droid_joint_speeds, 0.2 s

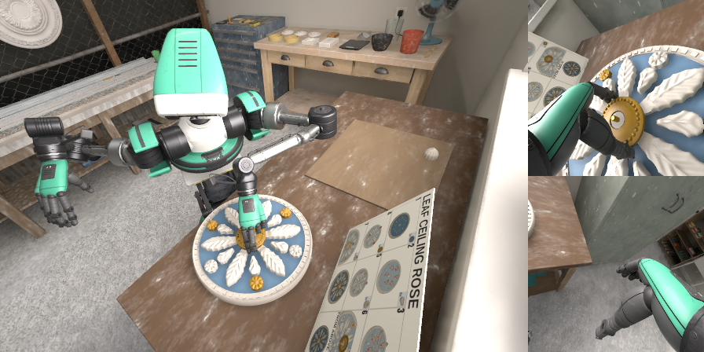R joints 112 129 -42 137 108 -95 33, 285 -414 1020, -2 2 -100, 93 -36 -2, 96, tips 15 -12 123, 21 106 124, 4 107 126, -12 107 121, -28 104 102. L joints 117 35 -92 121 62 -75 72, 505 -13 848, 2 -1 -100, -94 34 -2, 92, tips 14 7 124, 24 -100 126, 6 -99 125, -10 -42 56, -22 -42 51. Torso joints 109. Base. Camera 930 -107 1486, -68 27 -68, 45 89 -10

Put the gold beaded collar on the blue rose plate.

[0.00, 0.00, 0.00, 0.00, 0.00, 0.00, 0.00, 0.00, 0.000, 0.000, 0.000, 0.000, 0.000, 0.000, 0.000, 0.000, 0.000, 0.000, 0.000, 0.000, 0.000, 0.000, 0.000, 0.00, 0.00, 0.00, 0.00, 0.00, 0.00, 0.00, 0.05, 0.000, 0.008, -0.002, 0.000, -0.006, -0.005, 0.000, -0.013, 0.000, 0.000, 0.000, 0.000, 0.000, 0.000, 0.000, 0.000, 0.000, 0.000, 0.00]
